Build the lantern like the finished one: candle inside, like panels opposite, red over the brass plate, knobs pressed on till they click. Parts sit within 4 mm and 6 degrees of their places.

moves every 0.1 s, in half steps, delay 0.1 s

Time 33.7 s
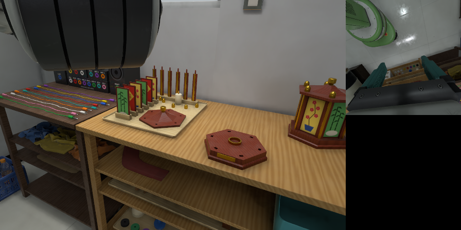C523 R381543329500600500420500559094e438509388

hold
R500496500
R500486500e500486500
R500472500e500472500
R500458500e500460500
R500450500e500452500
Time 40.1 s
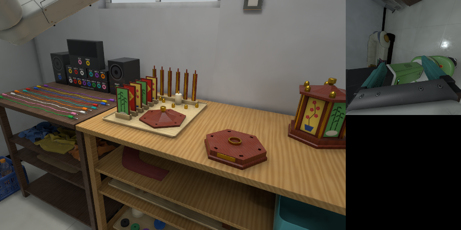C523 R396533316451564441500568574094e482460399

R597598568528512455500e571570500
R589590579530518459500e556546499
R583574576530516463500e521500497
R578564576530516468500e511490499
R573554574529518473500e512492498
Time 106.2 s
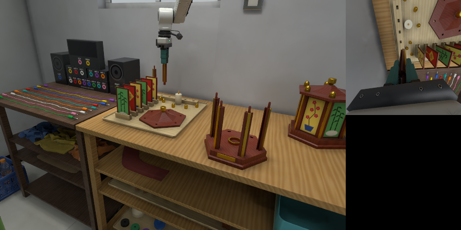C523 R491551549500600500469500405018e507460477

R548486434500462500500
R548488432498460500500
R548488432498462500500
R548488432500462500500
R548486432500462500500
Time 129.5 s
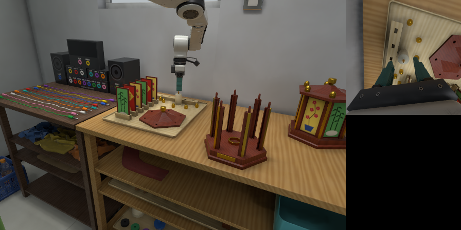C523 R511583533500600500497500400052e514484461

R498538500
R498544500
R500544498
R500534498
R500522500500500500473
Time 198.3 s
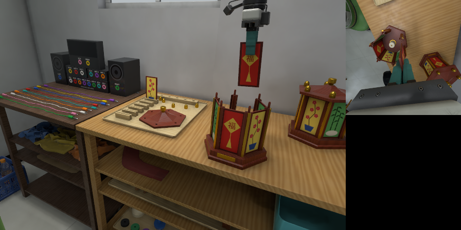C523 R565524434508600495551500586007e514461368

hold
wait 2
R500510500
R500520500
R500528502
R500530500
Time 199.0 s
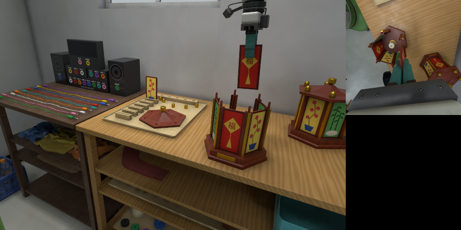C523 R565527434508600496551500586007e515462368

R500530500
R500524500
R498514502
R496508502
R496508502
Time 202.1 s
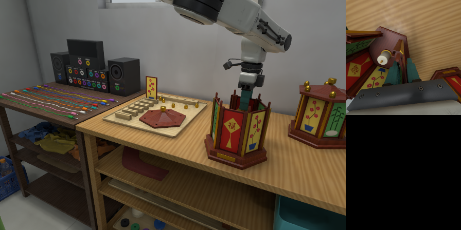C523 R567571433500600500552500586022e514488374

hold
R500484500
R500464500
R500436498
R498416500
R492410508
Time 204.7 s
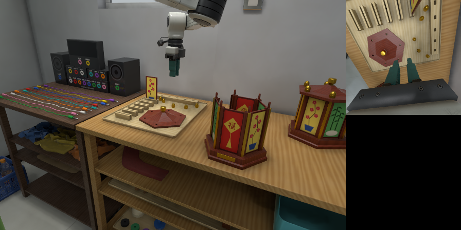C523 R501559505500600500547500589022e524489424

R428514578502498500500
R426512576502498500500
R426512576500498500500e463516592
R430512574500498500500e458516588
R436512568e458512578
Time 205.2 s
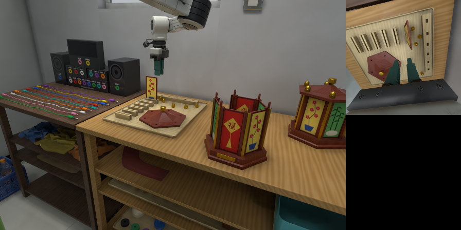C523 R482563526500600500545501589022e517492450

R452508552502498498500e466506558
R468506534
R486502516
hold
R500498500
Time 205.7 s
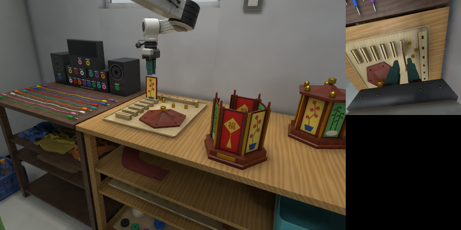C523 R473564536500600500544500590022e510494463

hold
hold
R500500500
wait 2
R500506500
R500514500
R500528500
R500540500
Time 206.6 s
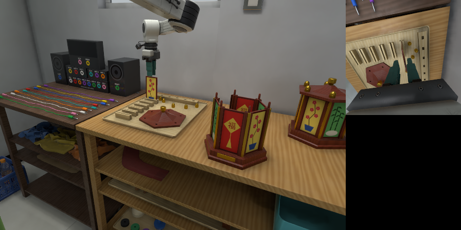C523 R473567537500600500544499590022e509495463

R500544498500498500500
R500542498
R500532500
R500522500500500500478
R500510500
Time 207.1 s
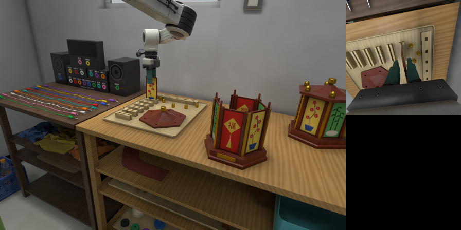C523 R473577537500600500543500590022e507499463

R500504500
hold
hold
hold
R500500500
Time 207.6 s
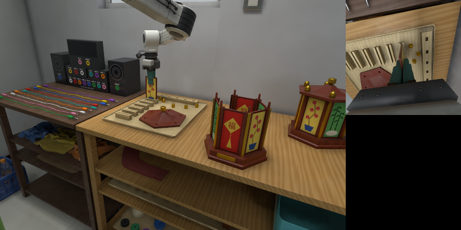C523 R473578537500600500543500590007e507500464

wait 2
R500484500
R500466500
R500436498
R502414496500502502500
R510412488500508502500e524464486
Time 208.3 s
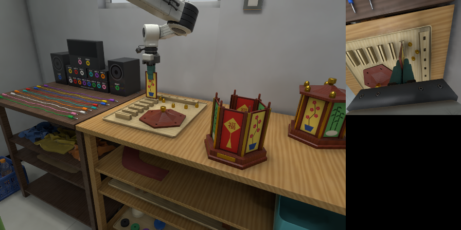C523 R473568536500600500543499590007e509496463

R518428476498514500500e524474476
R530450460498524500500
R540466448498532502500
R546476442498536502500
R548480440498538500500
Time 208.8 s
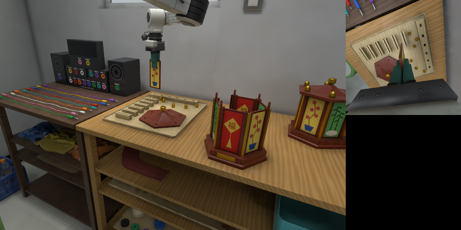C523 R480554527499600500560501580007e516490455

R548480438498538500500
R548480438498538502500
R548480438498538502500
R546480440498538500500
R546480440498538500500e512504428
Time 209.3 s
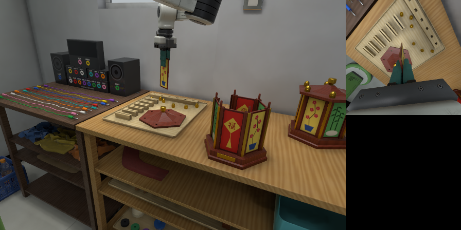C523 R493548511498600499584502554007e523489436

R546480440498538500500
R548482438498538502500
R548480438498538500500
R548480440498536500500
R546480440496536500500
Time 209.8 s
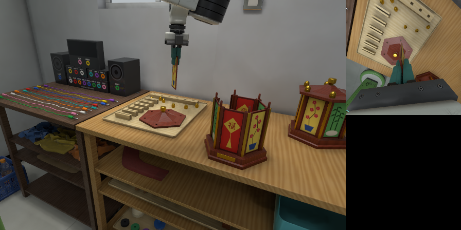C523 R505543494497600499598503522007e525488416

R546480440496538502500
R548480438498538502500
R548480438498538500500
R548480440498538500500e488498440
R548480440496538500500
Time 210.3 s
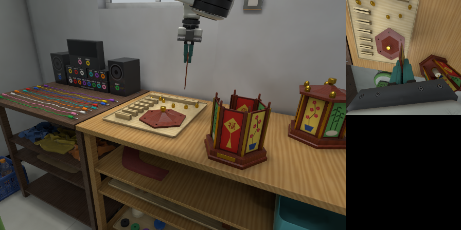C523 R517538478496600498599504487007e523486398

R548480438496538500500
R546478440496536500500e492464442
R546480440498536500500e492454446
R548480440496538500500e488468448
R548480438496538500500
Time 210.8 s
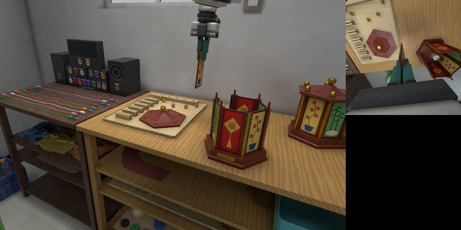C523 R530533462495600497589503454007e520480384

R546480440496538500500
R548480440496538500500
R548480440498538500500
R546480440498536498500
R544480440496536498500
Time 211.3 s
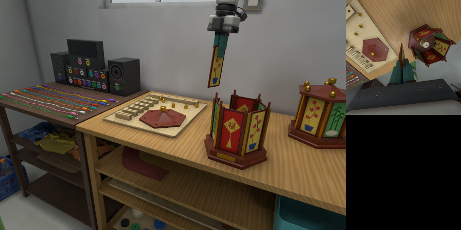C523 R542528446493600497567502426007e516476372

R542482446496534500500e488476474
R532486460496524500500e492470480
R520492474498516500500e496470488
R510496488
hold
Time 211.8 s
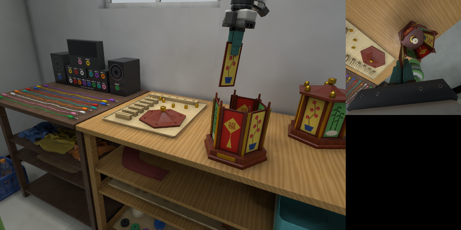C523 R550524435492600496549500413007e513470366

hold
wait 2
R496508500500502500500
R494520498
R496528498
R498530500
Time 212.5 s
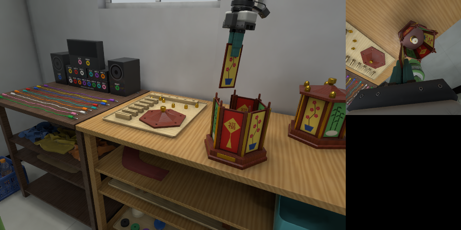C523 R550526434492600496548500412007e513470366

R500528500
R500524500
R502516500
R504510502
R502508502
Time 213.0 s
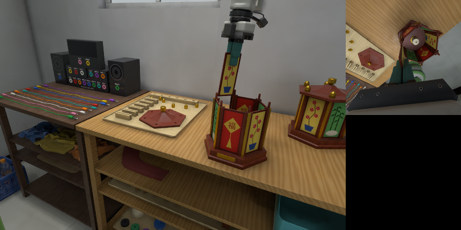C523 R550533434492600496548500412007e512474366

R500510500500500498500
R494514496504500494500
R488518494506500490500
R490520494504500492500
R494524498502500494500
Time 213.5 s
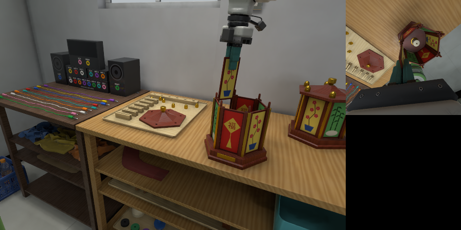C523 R549537434496600498548500412007e510476363

R496542498502500496500
R496562498
R498576498502500498500
R500584500
R500584500e490550508
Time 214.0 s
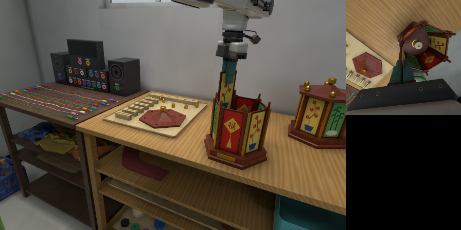C523 R548550433500600499548500412007e508483362

R500580500e490548510
R498566500
R500548500
R500530500
R500514500
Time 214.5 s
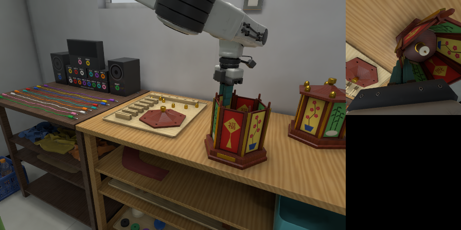C523 R548569433500600500548500412007e506494365

R500504500
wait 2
R500500500500500500515
hold
R500498500
hold
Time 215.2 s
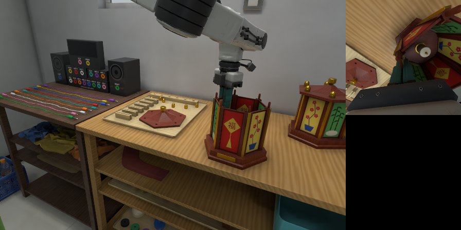C523 R548571433500600500548500412008e505494365

hold
hold
hold
hold
R498484500
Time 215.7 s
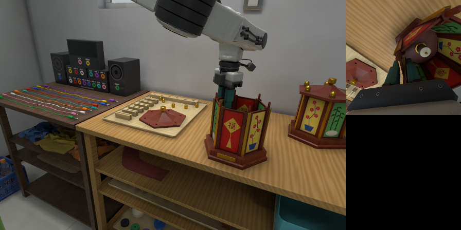C523 R548570433500600500548500412022e505494365

R498464500
R500436498
R500416500
R492412508
R478424518500500500522e508470498
